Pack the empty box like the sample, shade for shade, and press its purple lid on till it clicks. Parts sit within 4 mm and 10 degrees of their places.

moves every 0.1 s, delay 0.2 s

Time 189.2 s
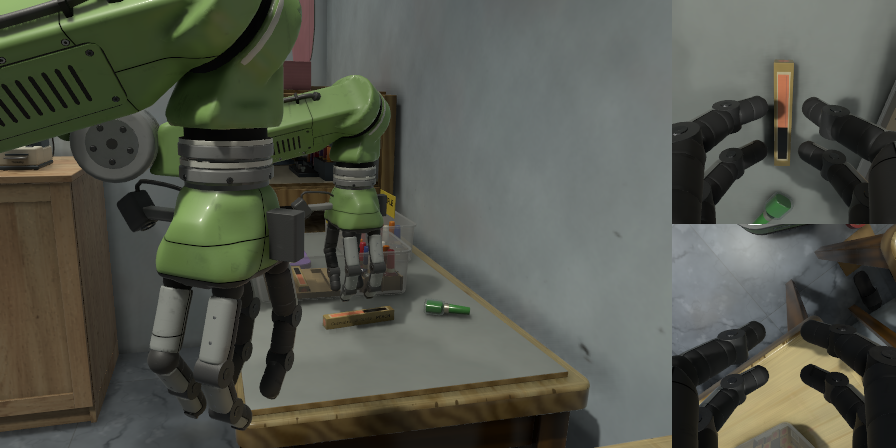C513 R484549335500600500538500592024t518480647i518520647m482520646r482480646e410500320 L509566433500600501466499594023t518520647i518481647m482480647r482519647e433512417

L506514502
L505516501
L503515501500499500500
L500513500
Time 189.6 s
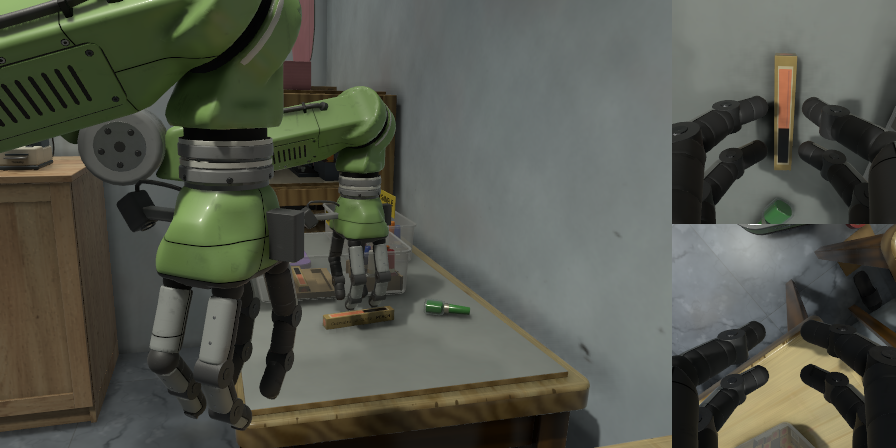C513 R484549335500600500538500592024t518480647i518520647m482520646r482480646e410500320 L511570433500600500465500594023t518520647i518481647m482480647r482519647e435513417

L499509500
L499505499
hold
L499500500
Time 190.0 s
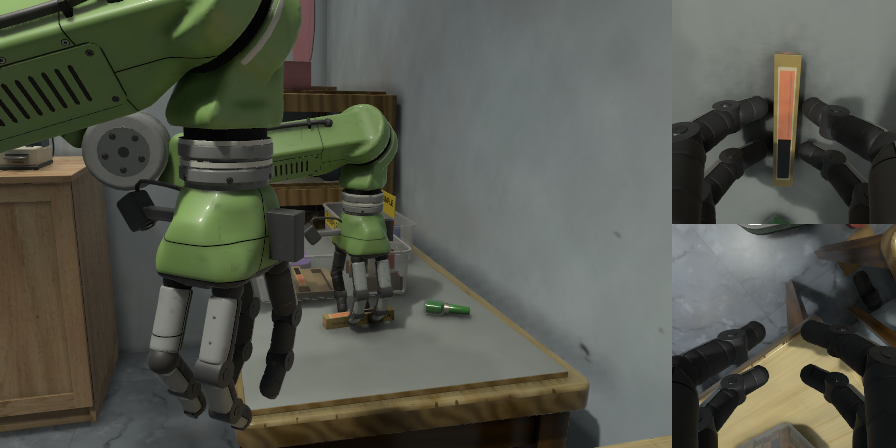C513 R484549335500600500538500592024t518480647i518520647m482520646r482480646e410500320 L511575433499600500464500593023t518520647i518481647m482480647r482519647e436515418

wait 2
L499499500500501500500t500496500i500503500m500503500r500497500
Lt500494500i500505500m500505500r500494500
Lt500494500i500505500
L500499500500500499500t500495500i500505500m500505500r500495500
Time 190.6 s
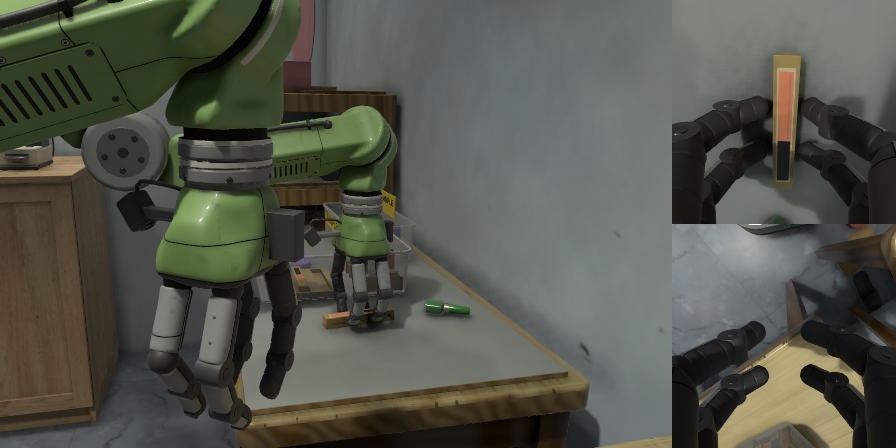C513 R484549335500600500538500592024t518480647i518520647m482520646r482480646e410500320 L511576433500600500465500594020t518518647i518482647m482481647r482518647e436515418

Lt500498499i500502499m500502499r500497499
Lt500495497i500508497m500507497r500493497
L499498499t500494497i500509496m500508497r500491496
L499488499m500508497r500492497
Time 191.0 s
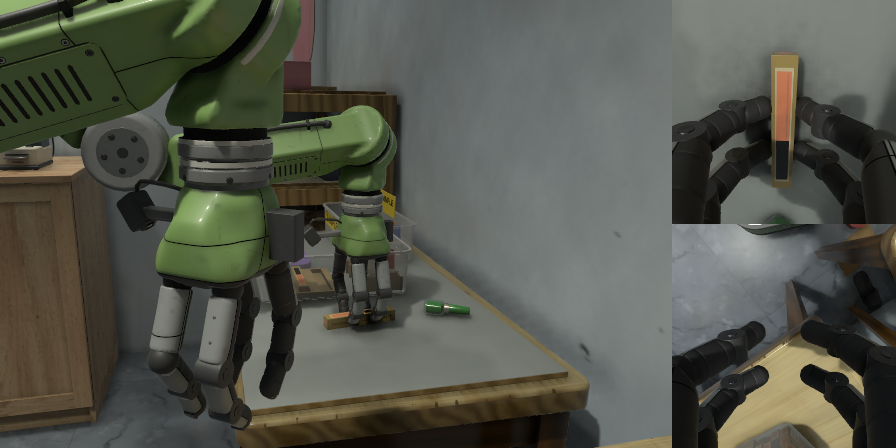C513 R484549335500600500538500592024t518480647i518520647m482520646r482480646e410500320 L512575433500600500465500594014t518514647i518484647m482484647r482514647e436515418

L499476499
L499462500
L498454502500499500500
L494455512500490501500
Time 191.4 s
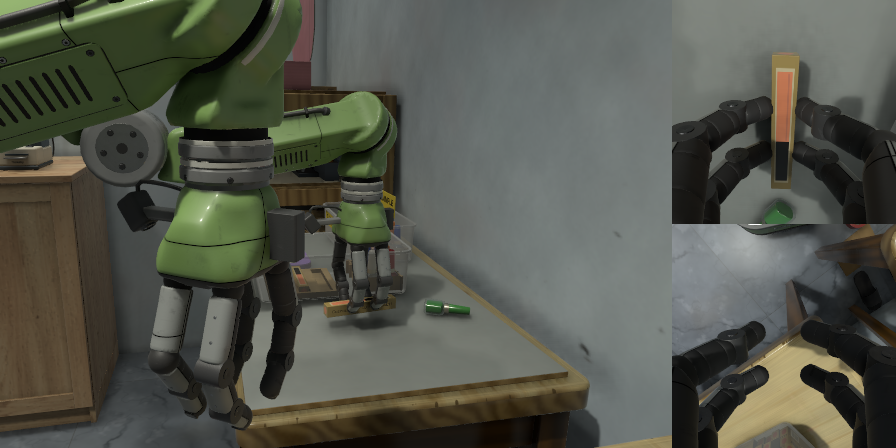C513 R484549335500600500538500592024t518480647i518520647m482520646r482480646e410500320 L511569433501600500465500594013t518514646i518485646m482485646r482513646e436514417

L489463522500479501500
L487479528500471501500
L486493530500467500500
L486499529500466500500
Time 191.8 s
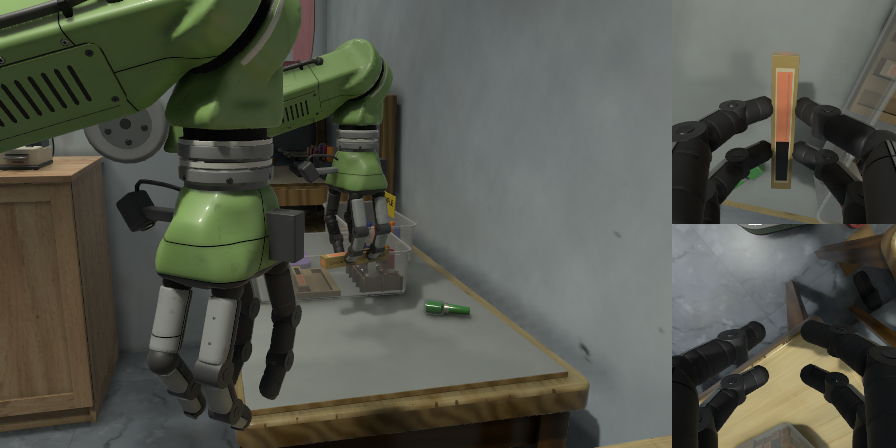C513 R484549335500600500538500592024t518480647i518520647m482520646r482480646e410500320 L509552439501600500447500585013t518514646i518485646m482485646r482513646e436507418

L487499527500465500500
L488499526500465500500
L487500526500466501500
L487499527501466501500e501498506
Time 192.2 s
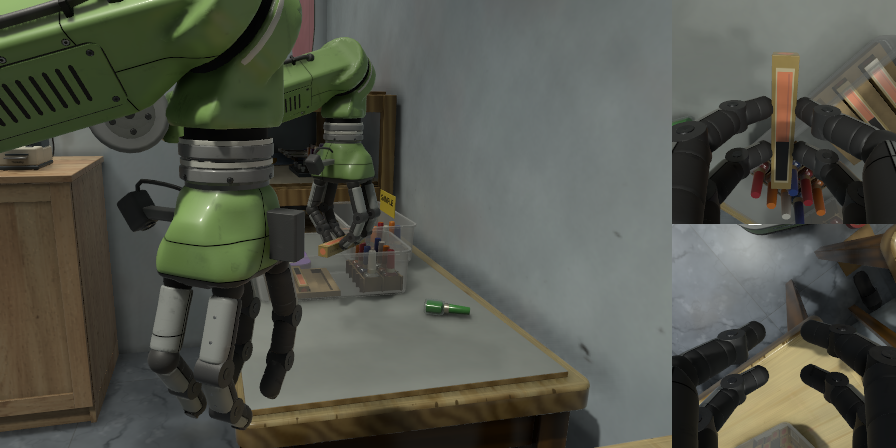C513 R484549335500600500538500592024t518480647i518520647m482520646r482480646e410500320 L504552452500600499413501549013t518514646i518485646m482485646r482513646e435504420

L486500529501466500500e501499506
L485506532501466500500e501500507
L484514533500469500500e501502508
L489526522500481500500
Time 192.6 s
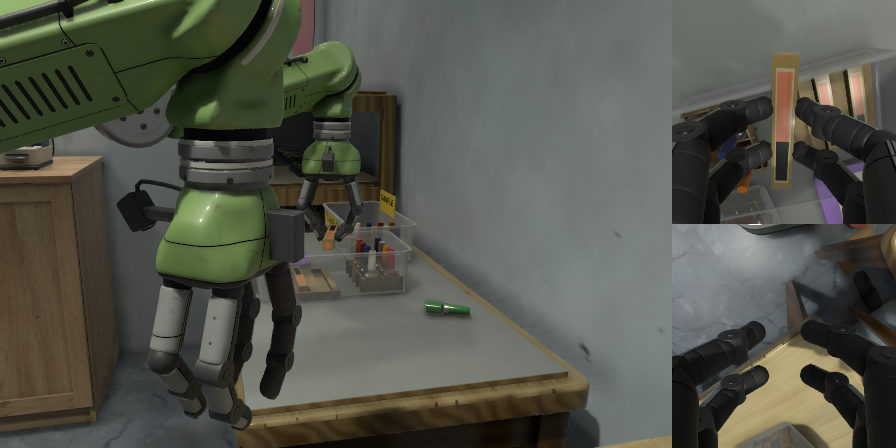C513 R484549335500600500538500592024t518480647i518520647m482520646r482480646e410501320 L500552464500600500400500502013t518514646i518485646m482485646r482513646e436502423

L495535509501493500500
L498534501
L499525499
L500512499
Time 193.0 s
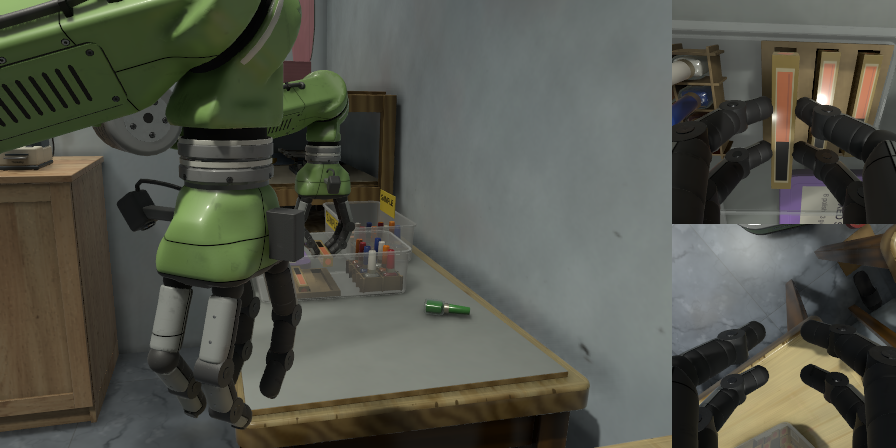C513 R484549335500600500538500592024t518480647i518520647m482520646r482480646e410501320 L496564472499600499402499478013t518514646i518485646m482485646r482513646e436505425

hold
hold
hold
L498503500500500499500
L497507500
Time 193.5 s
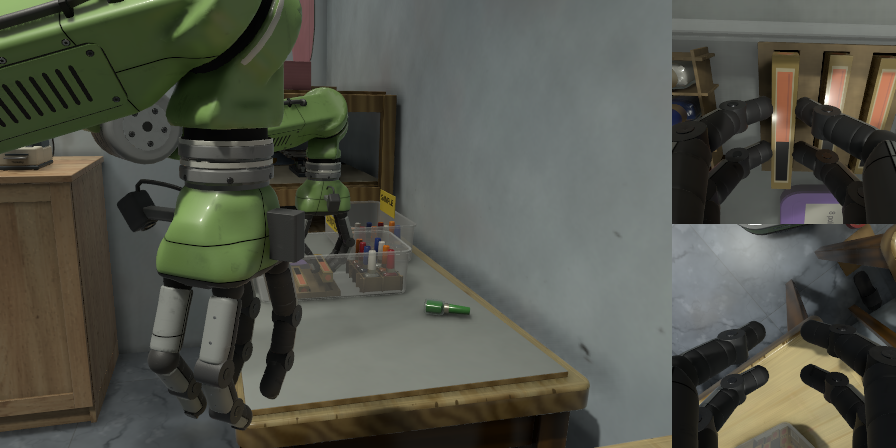C513 R484549335500600500538500592024t518480647i518520647m482520646r482480646e410501320 L497569472500600500402500479013t518514646i518485646m482485646r482513646e436508425

L497508500500499499500
L498506500
L499505500
L499503500
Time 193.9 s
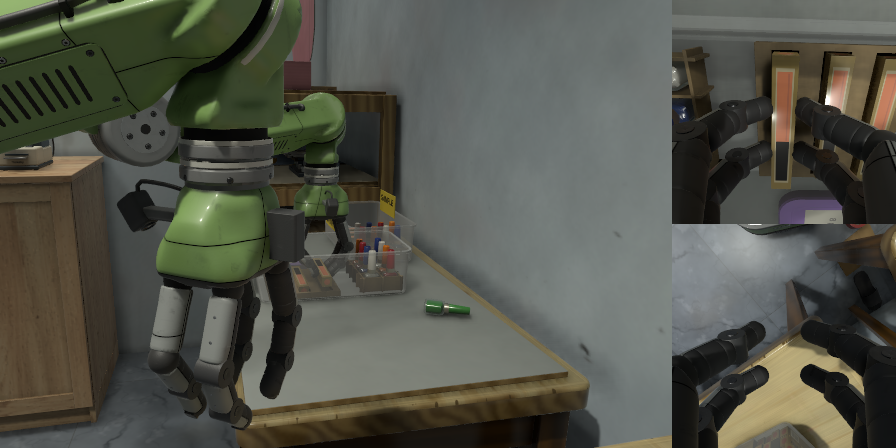C513 R484549335500600500538500592024t518480647i518520647m482520646r482480646e410501320 L496572472501600500402501478013t518514646i518485646m482485646r482513646e435509424

hold
hold
L499499499
hold
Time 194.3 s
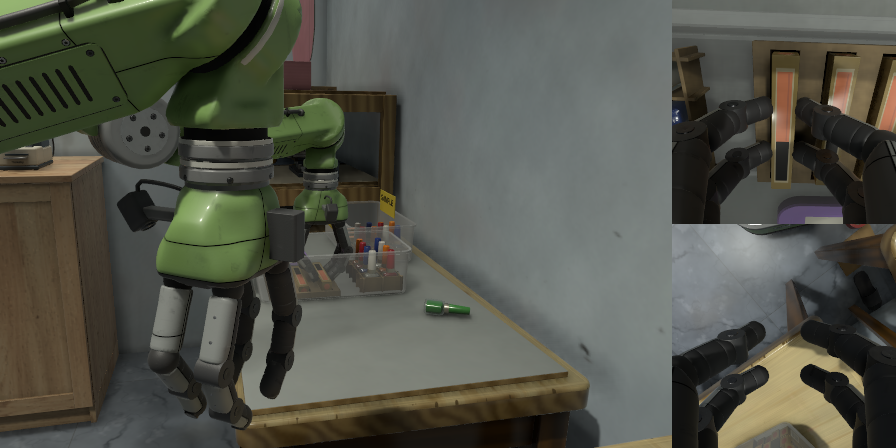C513 R484549335500600500538500592024t518480647i518520647m482520646r482480646e410501320 L496573472501600500402501478013t518514646i518485646m482485646r482513646e435509424

Lt500496499i500506498m500506498r500495498
L499500500t500499499i500502499m500502499r500498499
Lt500501500i500499500m500499500r500501500
Lt500501500i500499500m500498500r500501500
L499498499t500502500i500498500m500498500r500502500
Lt500502500i500498500m500498500r500502500
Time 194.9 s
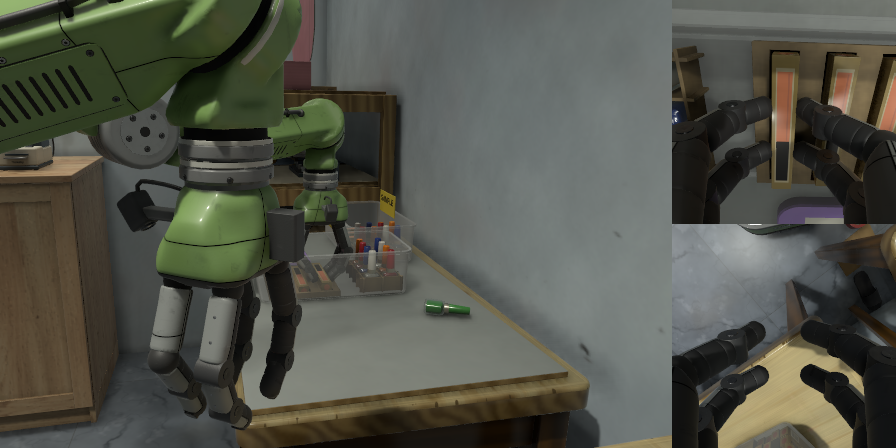C513 R484549335500600500538500592024t518480647i518520647m482520646r482480646e410501320 L496573472501600500402501478015t518515646i518484646m482484646r482515647e435509424

Lt500503500i500497500m500497500r500503500
Li500498500m500499500r500503500
Lt500502500
L499497500t500502500i500499500m500499500r500502500
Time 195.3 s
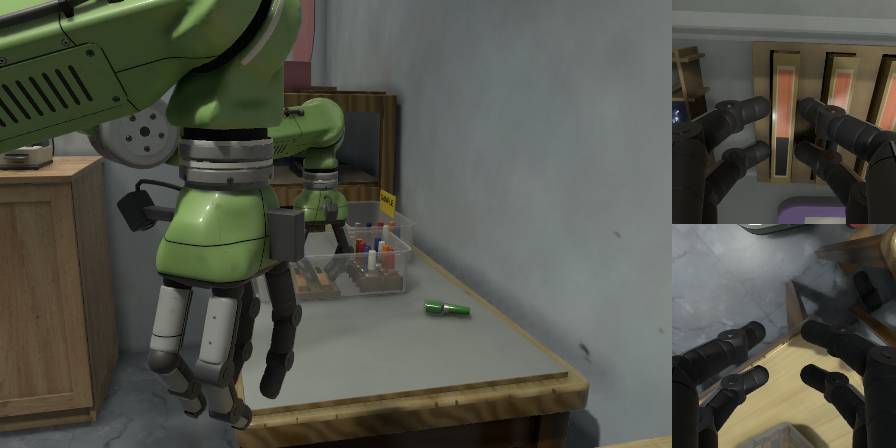C513 R484549335500600500538500592024t518480647i518520647m482520646r482480646e410501320 L496573472501600500402501478019t518517647i518482646m482482646r482517647e435509424

L499488500
L499476500
L496464505
L491458513
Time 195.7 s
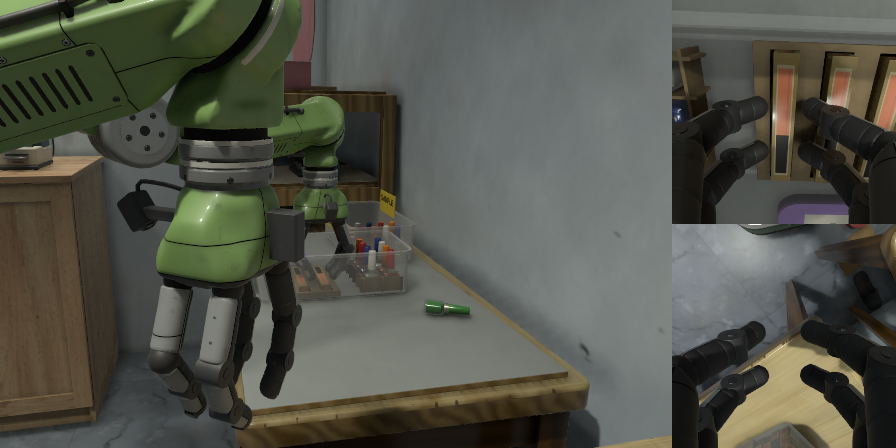C513 R484549335500600500538500592024t518480647i518520647m482520646r482480646e410501320 L496571472501600500402501478023t518520647i518481646m482480646r482519647e435509424

L480463530
L471473545
L465486555500499501500
L463495558
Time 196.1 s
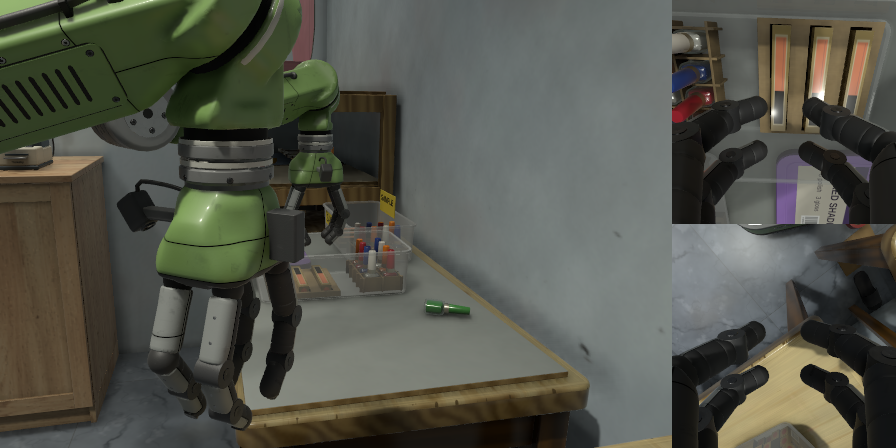C513 R484549335500600500538500592024t518480647i518520647m482520646r482480646e410501320 L492556478501600500402501478024t518520647i518480646m482480646r482520647e436503426

L462499558
L463501557
L464509556
L466518551501499501500
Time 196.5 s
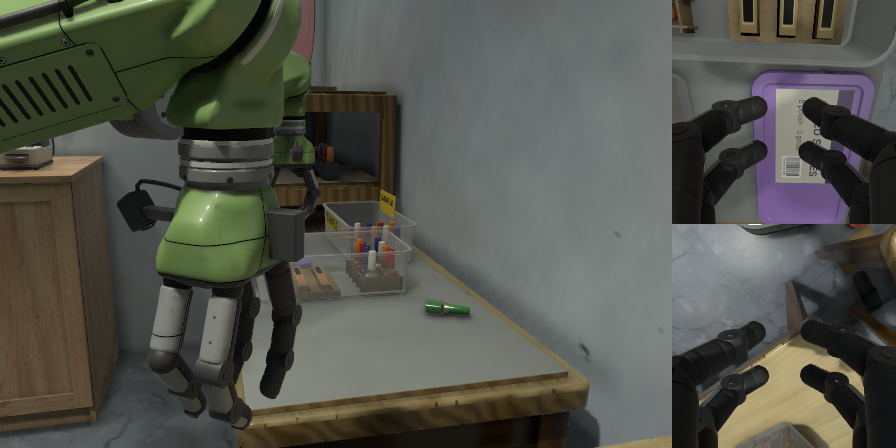C513 R484549335500600500538500592024t518480647i518520647m482520646r482480646e410501320 L479553502501600499403500477024t518520647i518480646m482480646r482520647e438501438

L476529536
L487536519
L495533506
L499524501
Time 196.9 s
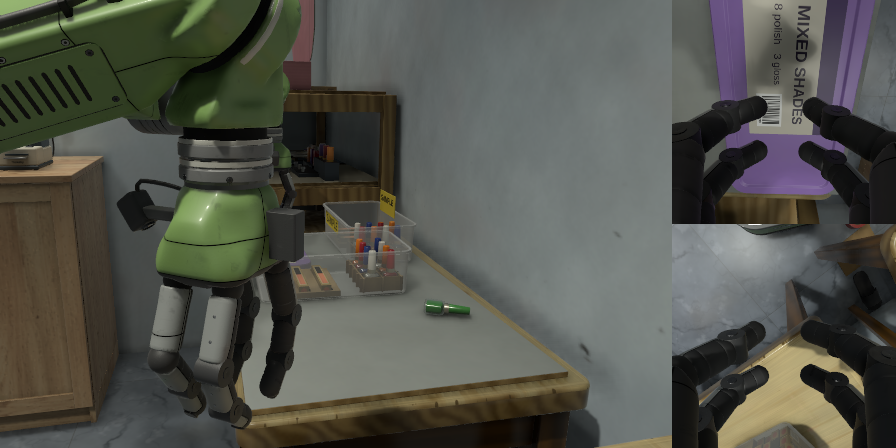C513 R484549335500600500538500592024t518480647i518520647m482520646r482480646e410501320 L467560524500600499403500476024t518520647i518480646m482480646r482520647e438501453

L500513499
hold
hold
hold
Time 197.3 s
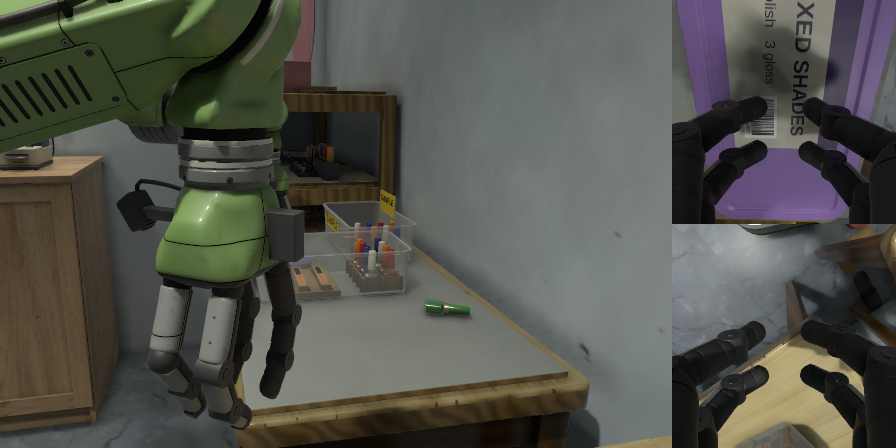C513 R484549335500600500538500592024t518480647i518520647m482520646r482480646e410501320 L465571525500600500403500476024t518520647i518480646m482480646r482520647e438505454

Li500499500r500501500
Lt500512503i500487503m500488503r500513503
Lt500540502i500460502m500460502r500541502
Lt500565490i500434491m500433491r500567491
Lt500564481i500431480m500431480r500569480
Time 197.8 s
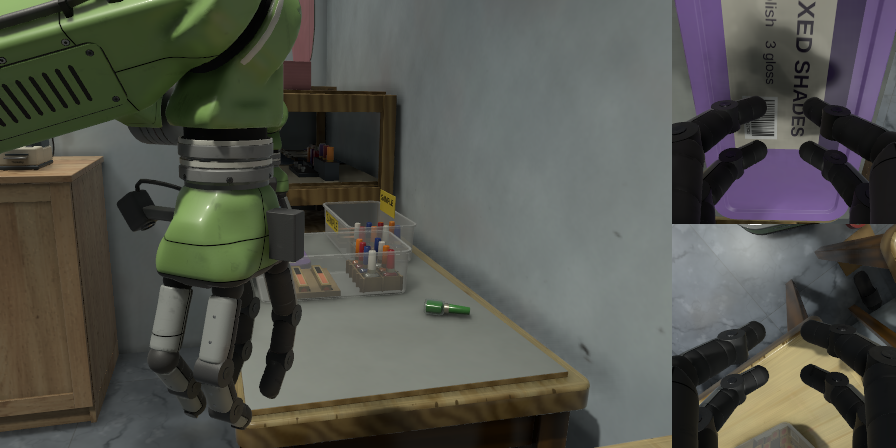C513 R484549335500600500538500592024t518480647i518520647m482520646r482480646e410501320 L465571525500600500403500476028t518522647i518478647m482478647r482522647e438505453

Lt500544478i500451479m500452479r500548478
Lt500520487i500476485m500476485
Lt500509492
Lt500509493
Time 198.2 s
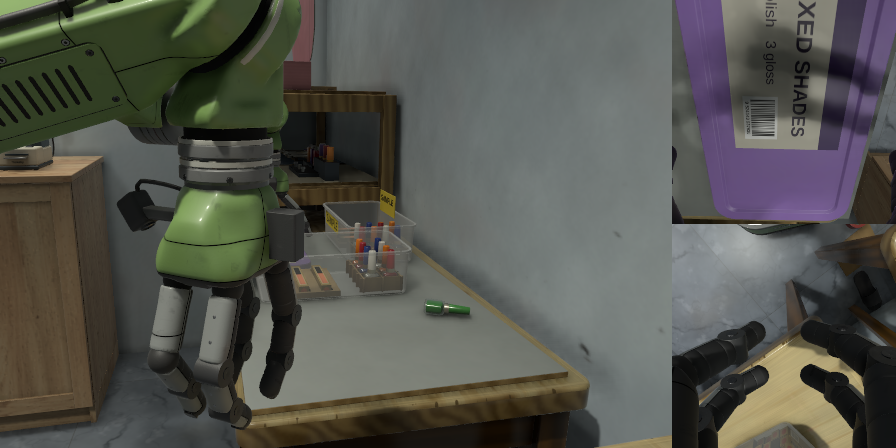C513 R484549335500600500538500592024t518480647i518520647m482520646r482480646e410501320 L465571525500600500403500476126t518592635i518406635m482406635r482594635e438505453

Lt500502497
L499500499t500497502i500503502m500504502r500496502
L499505498t500490508i500506504m500510506r500494504
L499510498t500490508m500506503r500494503
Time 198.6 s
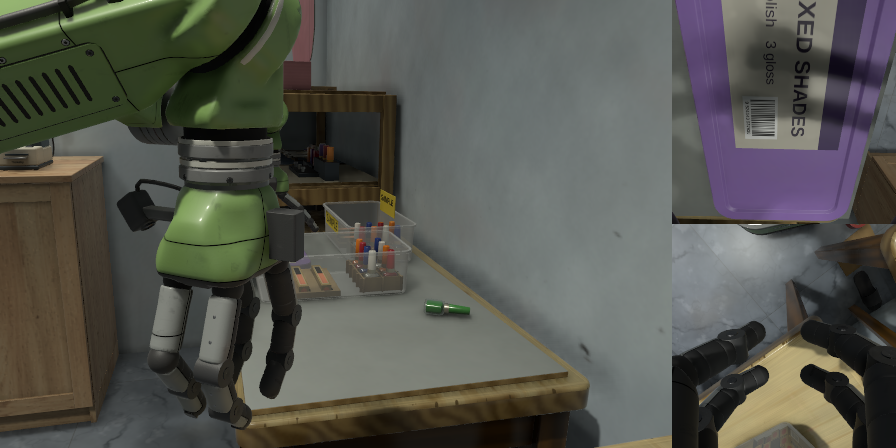C513 R484549335500600500538500592024t518480647i518520647m482520646r482480646e410501320 L466571525500600500403500476126t518602627i518398629m482398629r482601629e438505453

L500514498500501499500t500496503i500506503m500506503r500494503
L500514498t500497502i500505503m500504502r500495503
L499511499i500505503
L499507499t500496503m500504503r500496503
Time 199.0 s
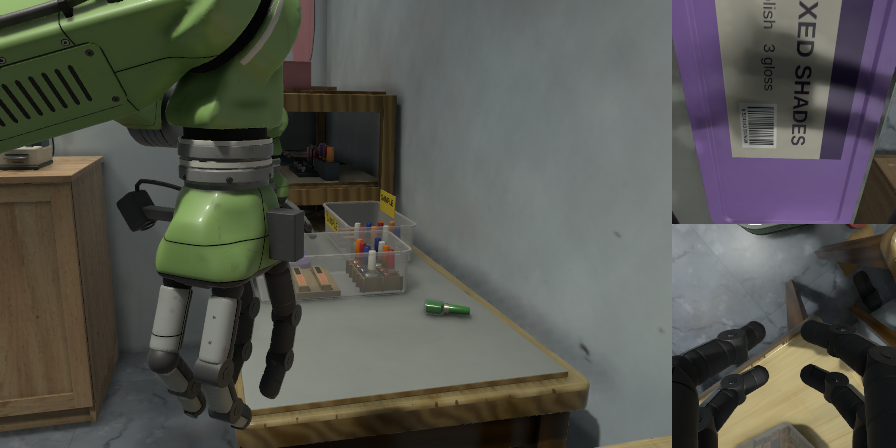C513 R484549335500600500538500592024t518480647i518520647m482520646r482480646e410501320 L466575525500600500403500477126t518592634i518404633m482407634r482594634e438506453

L499503499t500499501m500501501r500499500
Lt500498501i500503501m500504502r500496502
Lt500501499i500501500m500499499r500501499
hold
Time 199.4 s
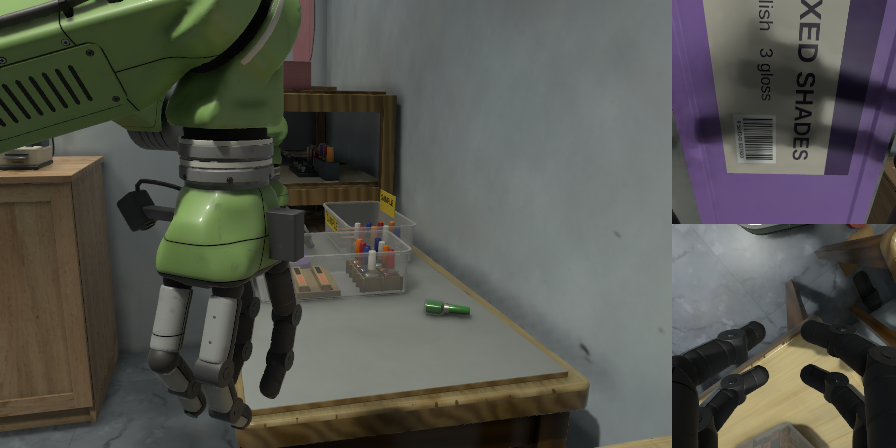C513 R484549335500600500538500592024t518480647i518520647m482520646r482480646e410501320 L466578525500600500403500477126t518590636i518409635m482410636r482590636e438507453

Lt500498502i500502502m500500501r500500501
L499499500500499500500t500492507i500508506m500507506r500493506
Lt500489508i500510508m500510508r500489508
Lt500488508i500511508m500512508r500487508
Lt500499500i500501500m500503501r500497501
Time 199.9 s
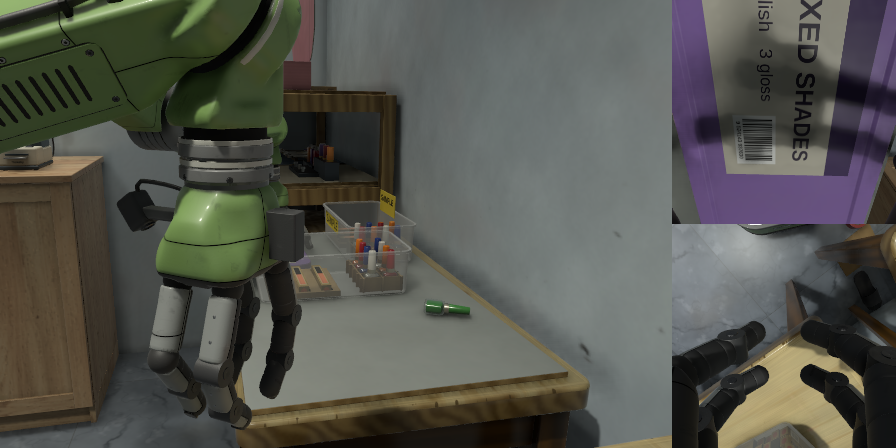C513 R484549335500600500538500592024t518480647i518520647m482520646r482480646e410501320 L465578525500600500403500476126t518586640i518414639m482413639r482587639e438507453

Lt500496501i500506502m500507502r500494502
Lt500492502i500513504m500514504r500488504
Lt500489504i500516506m500517506r500484506
Lt500489504r500484506
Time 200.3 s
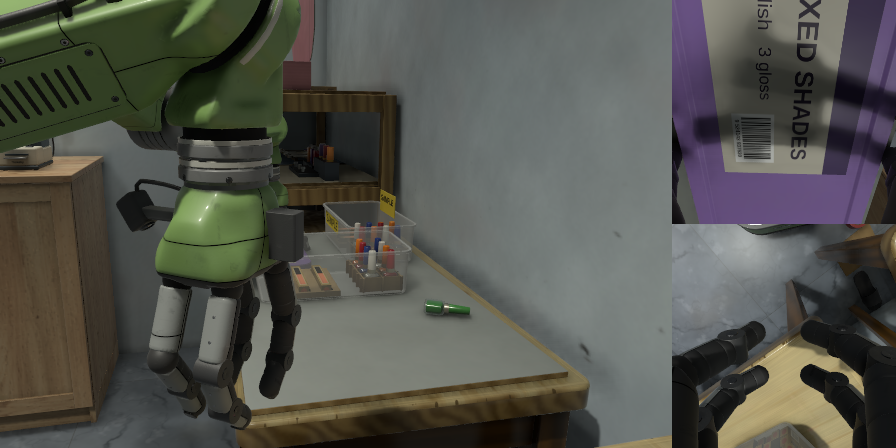C513 R484549335500600500538500592024t518480647i518520647m482520646r482480646e410501320 L465578525500600500403500476126t518583642i518417641m482417641r482583641e438507453

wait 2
Re500499500 L499489500e500503499
L499476500
L500463500500501500500
L501454497500503500500
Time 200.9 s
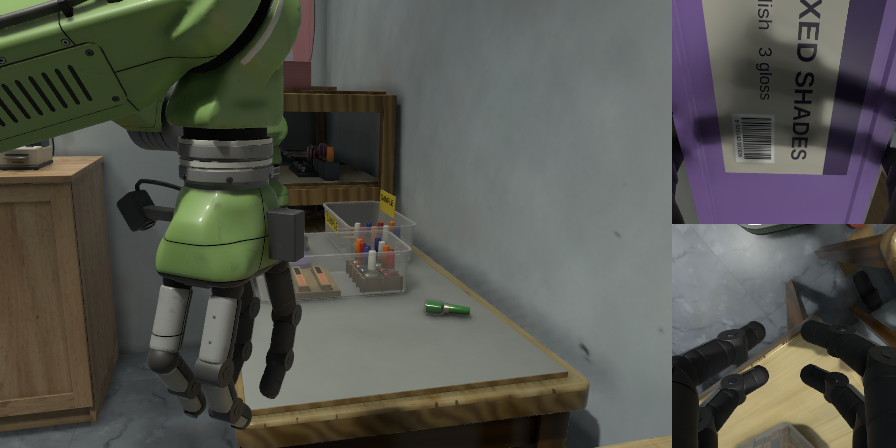C513 R484549335500600500538500592024t518480647i518520647m482520646r482480646e410500320 L465577525500600500403500476126t518582642i518418641m482418641r482582642e438507453

L505452491500512500500
L511456482500522500500
L517471474499527501500
L521486470499528501500
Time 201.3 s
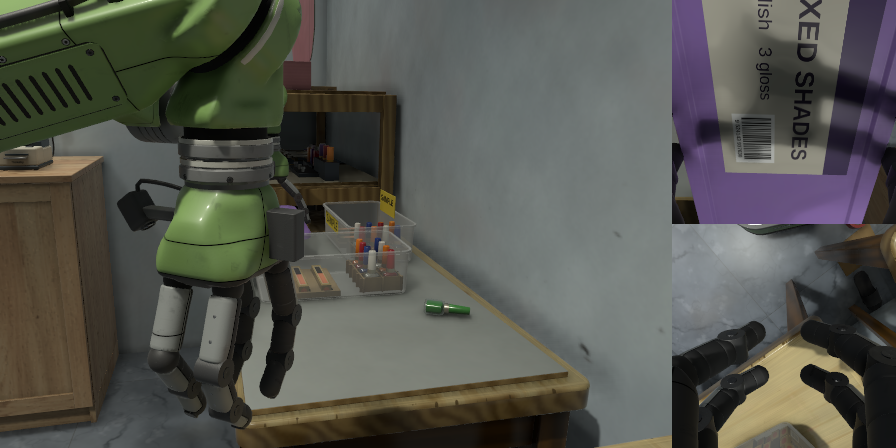C513 R484549335500600500538500592024t518480647i518520647m482520646r482480646e410500320 L467558523500600501401500487126t518582642i518418641m482418641r482582642e438502450

L522497469499529500500
L521499470499529500500
L520500471499528500500
L519499471499528500500
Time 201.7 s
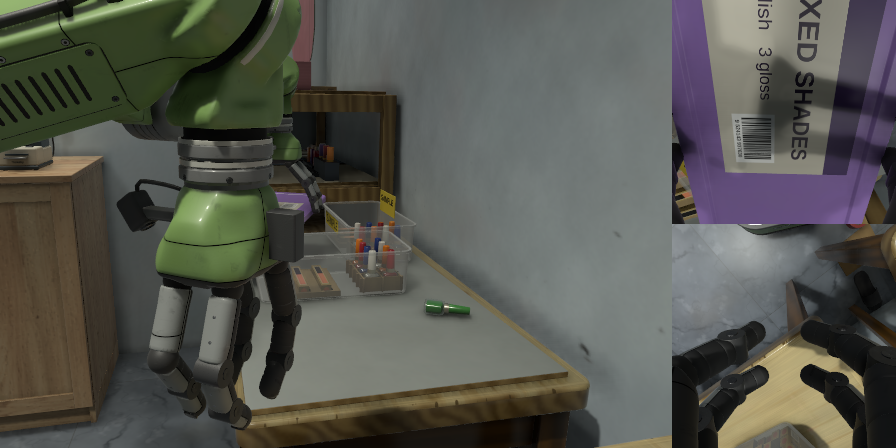C513 R484549335500600500538500592024t518480647i518520647m482520646r482480646e410500320 L474553512500600501403500523126t518582642i518418641m482418641r482582642e439503445

L519499472500528500500
L519499472500527500500
L520500471499527500500
L521499470499527499500
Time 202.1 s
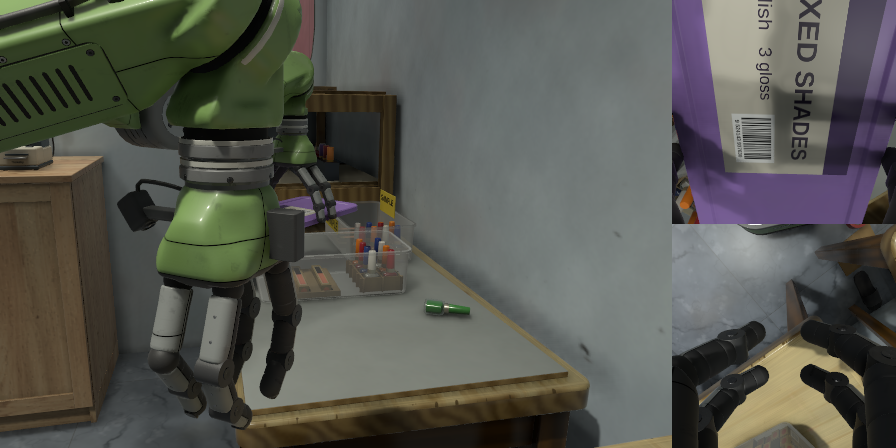C513 R484549335500600500538500592024t518480647i518520647m482520646r482480646e410500320 L482552500499600501420499560126t518582642i518418641m482418641r482582642e439505438

L522499468499528499500
L522500466499527500500
L522500467500524500500
L520502470500519500500
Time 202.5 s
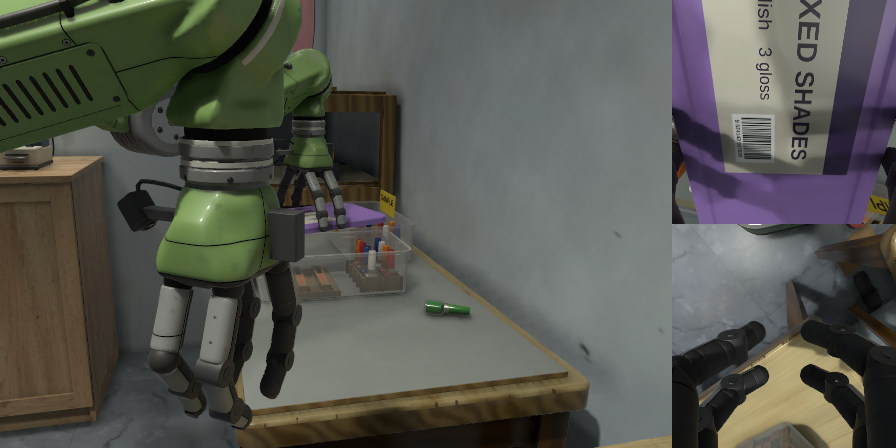C513 R484549335500600500538500592024t518480647i518520647m482520646r482480646e410500320 L491553487500600500450500586126t518582642i518418641m482418641r482582642e439507432

L515506478500512500500t500488504i500514505r500485505
L508509486499506500500
L503506494499503499500
hold
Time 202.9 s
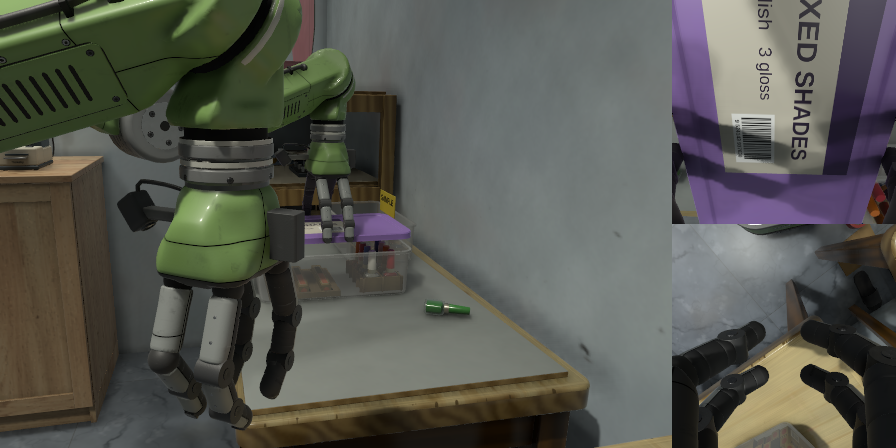C513 R484549335500600500538500592024t518480647i518520647m482520646r482480646e410500320 L499554475499600501476499597126t518582642i518418641m482418641r482582642e440508428

hold
hold
hold
hold
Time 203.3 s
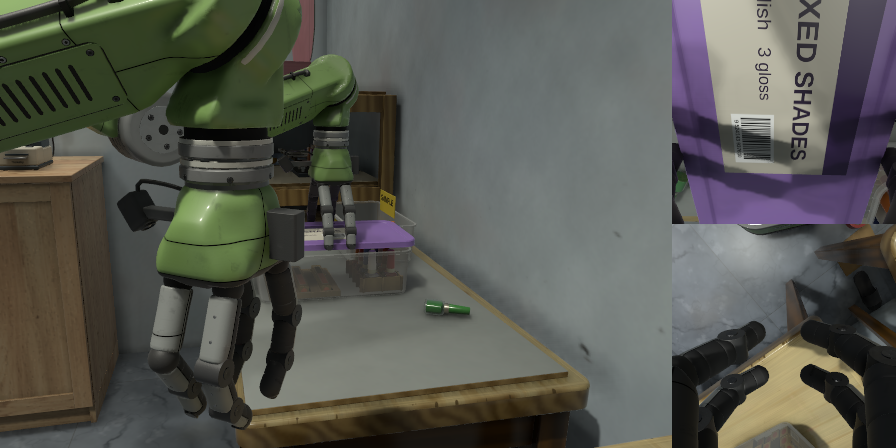C513 R484549335500600500538500592024t518480647i518520647m482520646r482480646e410500320 L500556474500600500478500598126t518581641i518418641m482418641r482581641e440509428

L500501501499499500500
L501504503497499500500
L501505503
L500504501
L498502498
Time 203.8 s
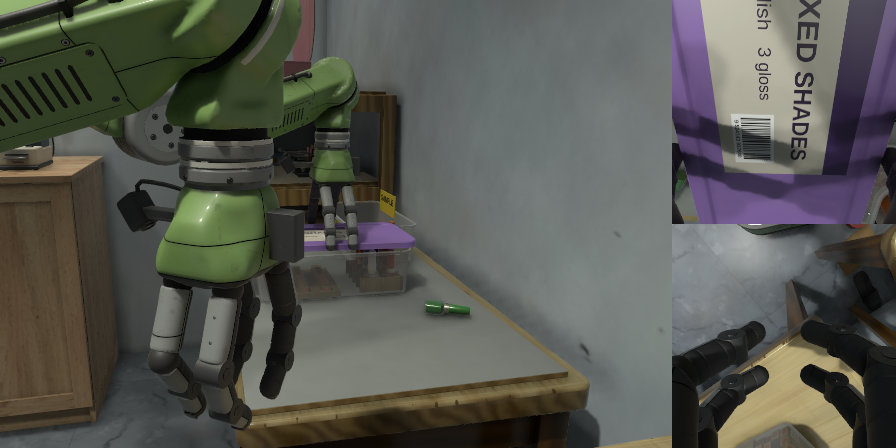C513 R484549335500600500538500592024t518480647i518520647m482520646r482480646e410500320 L500557474499600497477502597126t518581641i518418641m482418641r482581641e441509429

L497500496
L496499496
L497500497
L498501498e498507498
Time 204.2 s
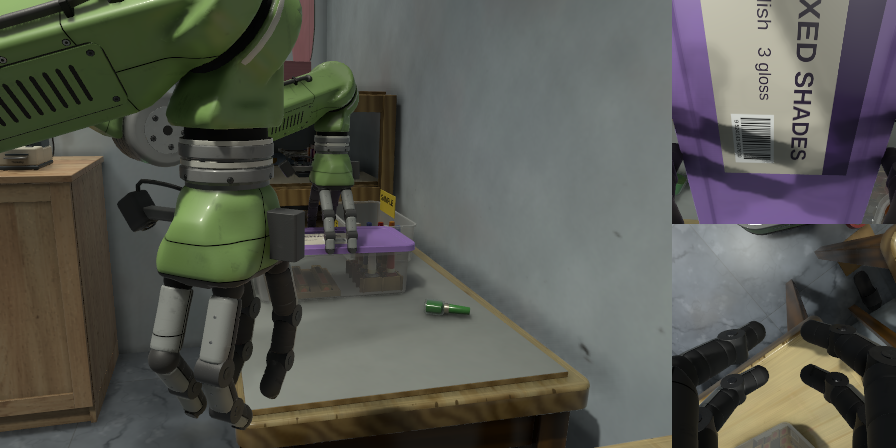C513 R484549335500600500538500592024t518480647i518520647m482520646r482480646e410500320 L500558474499600497477503597126t518581641i518418641m482418641r482581641e441509429

L499503498501500499500
L500503499502500499500
L499503499502500499500
hold
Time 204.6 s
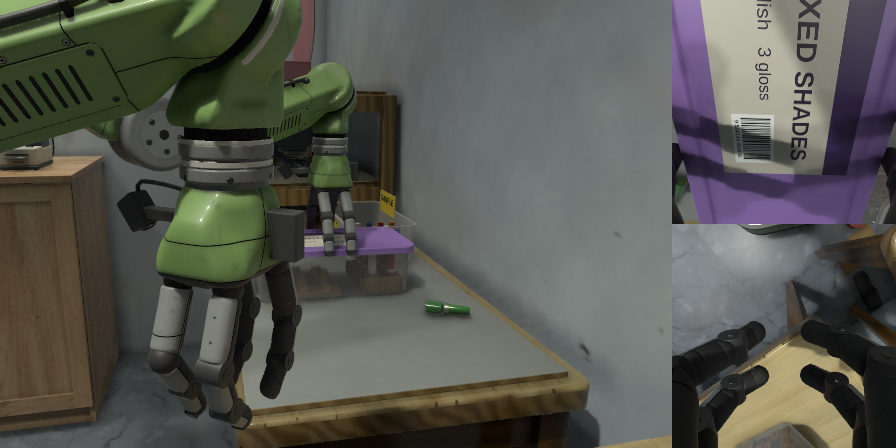C513 R484549335500600500538500592024t518480647i518520647m482520646r482480646e410500320 L500559473500600498477502597126t518581641i518418641m482418641r482581641e440510428

hold
L499500499500500500500t500491504i500511504m500512505r500490504
L499499500t500497502i500503502m500504502r500497502
L499498500t500501500i500499500m500499500r500501500
L499497500t500501499i500499499m500499499r500501499
L499494499t500502498i500498498m500498498r500502498
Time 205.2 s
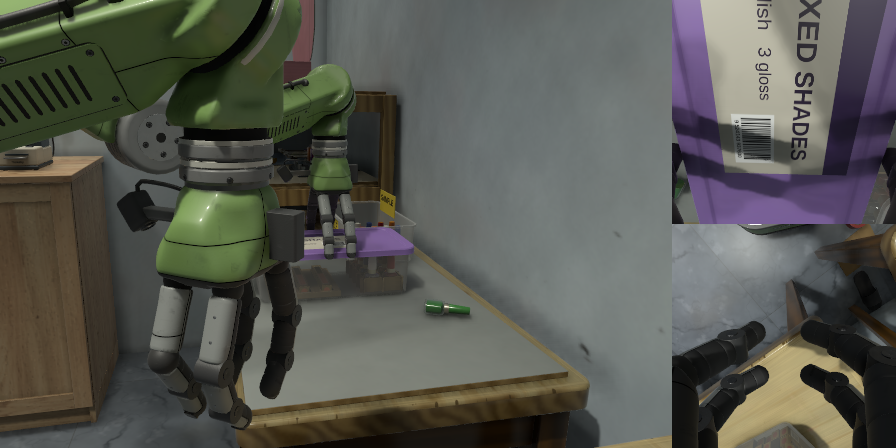C513 R484549335500600500538500592024t518480647i518520647m482520646r482480646e410500320 L500560473501600500478500597126t518583641i518416641m482417641r482583641e439511427

L499489499
L499485499
L499484499500500501500t500502498i500499499m500498499r500501499
L499489499t500503498i500498499r500502499
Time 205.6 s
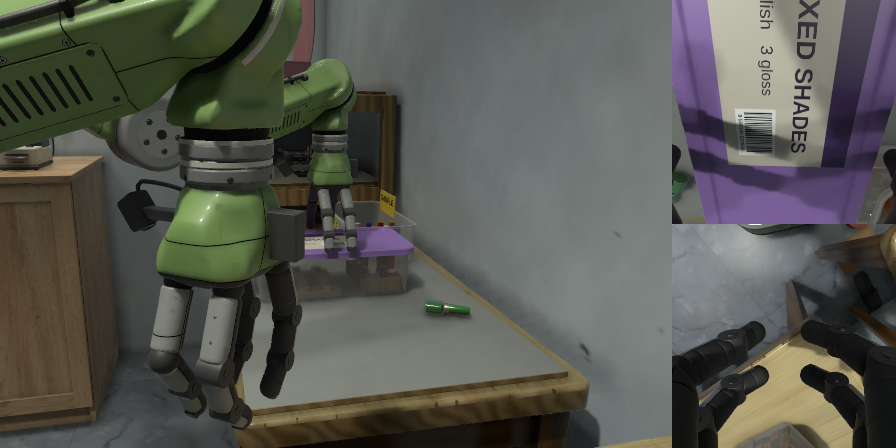C513 R484549335500600500538500592024t518480647i518520647m482520646r482480646e410500320 L500557473501600500478500597126t518584639i518415639m482415639r482584639e439510427

Lt500503499m500498499r500503499
L499499499
hold
Lt500498501i500501501m500501501r500498501
Lt500492505i500507505m500507505r500492505
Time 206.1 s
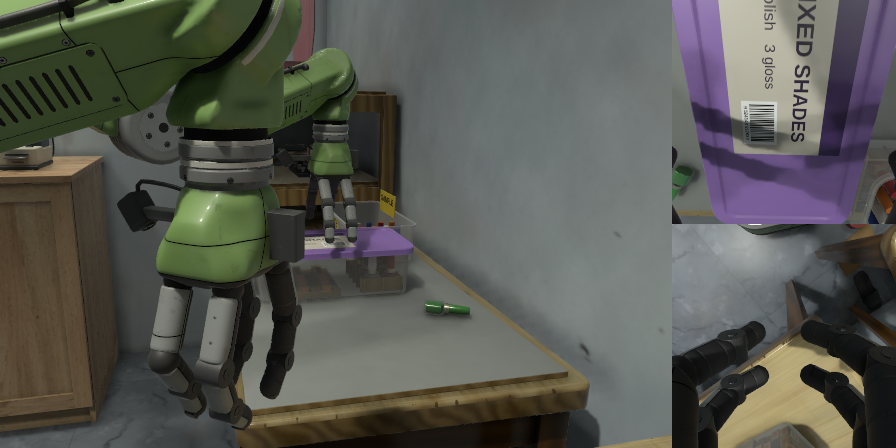C513 R484549335500600500538500592024t518480647i518520647m482520646r482480646e410500320 L500553473500600500478500597126t518588638i518413638m482413638r482587638e440508428

Lt500488508i500511507m500511507r500488508
Li500511507m500511507
Lt500491504i500511505m500511505r500489505
Lt500492502i500511503m500511503r500489503
Lt500493501i500509501m500509501r500495501
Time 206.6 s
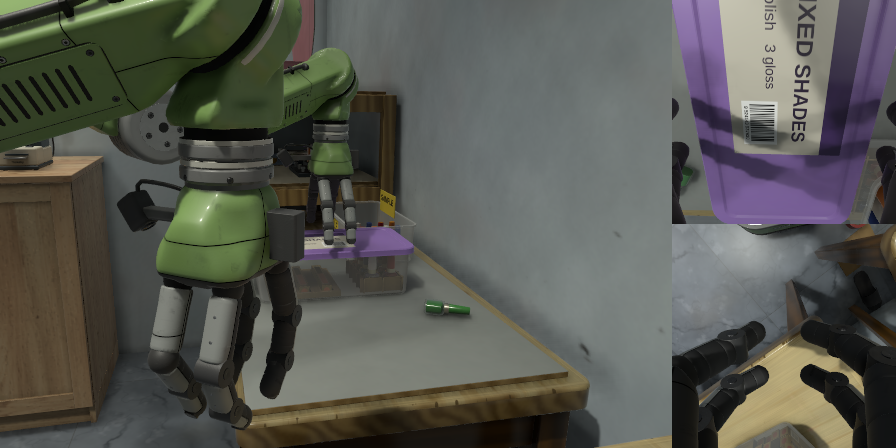C513 R484549335500600500538500592024t518480647i518520647m482520646r482480646e410500320 L500553473500600500478500597126t518577645i518422644m482422644r482578644e440508428

Lr500495500
Li500507502m500507502r500493502
Lt500482505i500535503m500535503r500463503
Lt500499500i500499500m500499500r500500499
